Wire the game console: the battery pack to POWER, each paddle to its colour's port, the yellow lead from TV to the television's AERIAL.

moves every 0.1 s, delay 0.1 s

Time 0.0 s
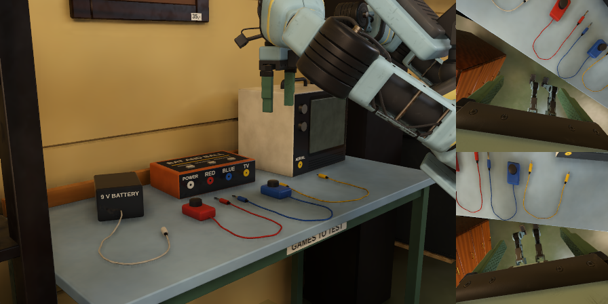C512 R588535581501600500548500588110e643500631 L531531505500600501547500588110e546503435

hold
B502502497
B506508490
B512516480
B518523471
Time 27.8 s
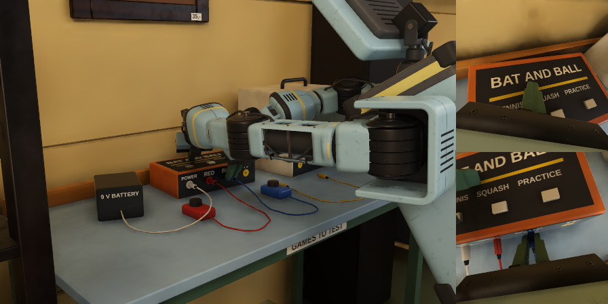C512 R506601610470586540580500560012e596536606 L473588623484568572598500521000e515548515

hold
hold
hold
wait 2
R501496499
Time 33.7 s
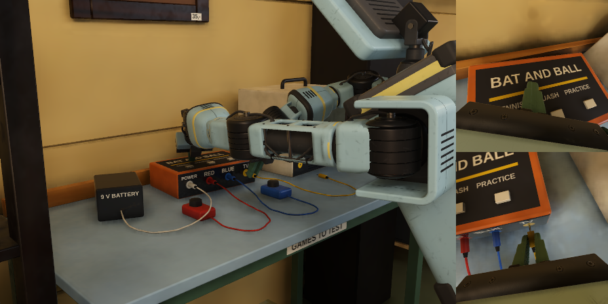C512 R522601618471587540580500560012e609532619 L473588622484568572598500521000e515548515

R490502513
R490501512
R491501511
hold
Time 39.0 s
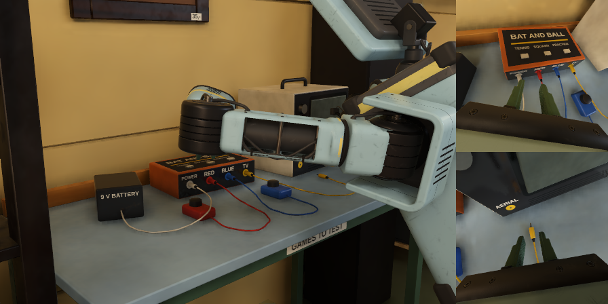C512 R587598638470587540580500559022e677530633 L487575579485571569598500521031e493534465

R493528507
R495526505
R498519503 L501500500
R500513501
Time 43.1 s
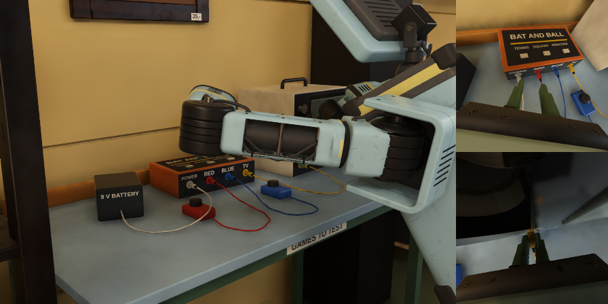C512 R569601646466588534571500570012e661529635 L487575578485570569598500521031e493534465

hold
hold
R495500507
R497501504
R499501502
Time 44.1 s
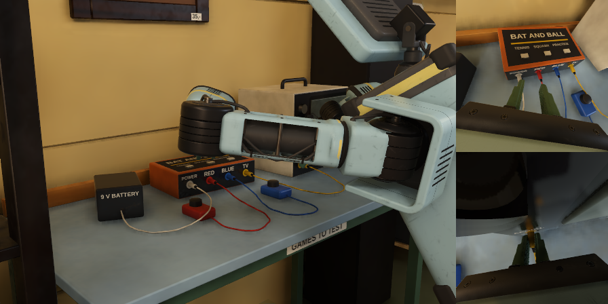C512 R569601646464586536571500571012e662530635 L487575579485571569598500521031e493534465

R501501500500500500518
hold
hold
hold
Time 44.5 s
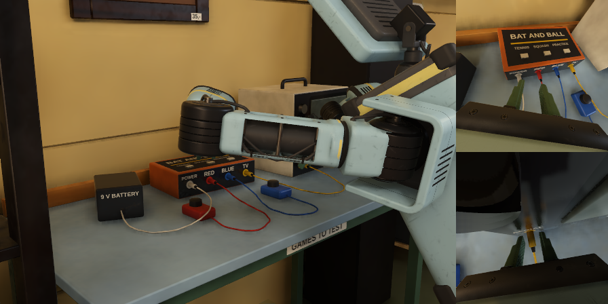C512 R570602645464586536571500570030e663530635 L487575579485571569598500521031e493534465

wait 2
R502494498
R505487495
R512478489
R518472482
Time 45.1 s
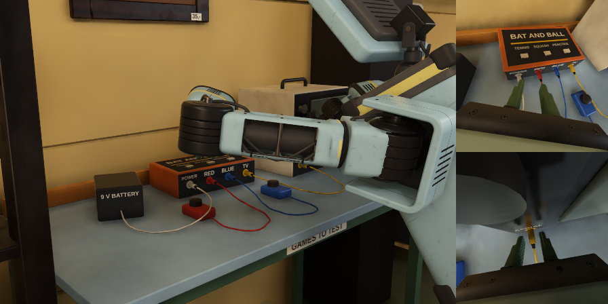C512 R573594642464586536571500571030e666528635 L487575579485571569598500521031e493534465

R521469479
R522472479e522499497
R517480484
R511489490
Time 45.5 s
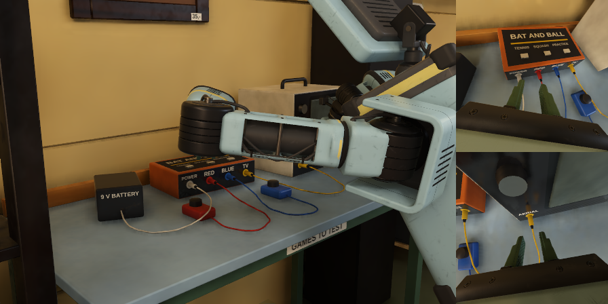C512 R581584634464586536571500571030e675527633 L487575579485571569598500521031e493534465

R505495495
hold
R500500500
hold
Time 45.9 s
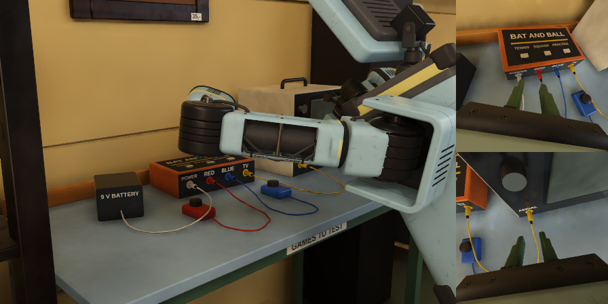C512 R582583633464586536571500570030e676527633 L487575579485571569598500521031e493534465

hold
hold
hold
hold
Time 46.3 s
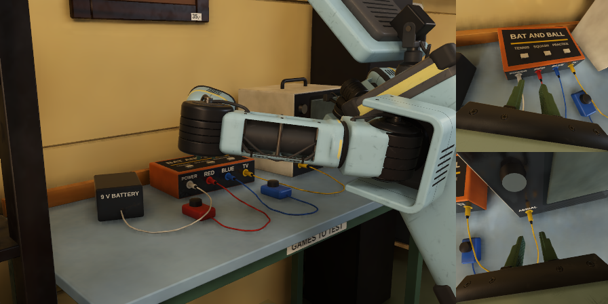C512 R582583633464586536571500570030e676527633 L487575579485571569598500521031e493534465

hold
hold
hold
hold
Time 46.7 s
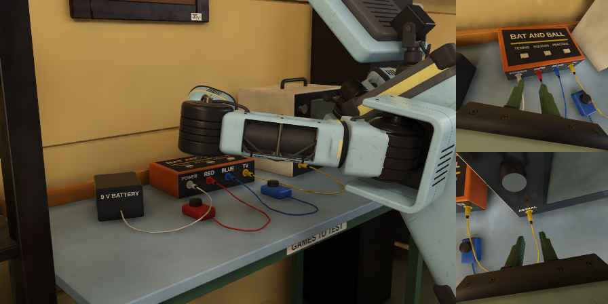C512 R582583633464586536571500570030e676527633 L487575579485571569598500521031e493534465

done
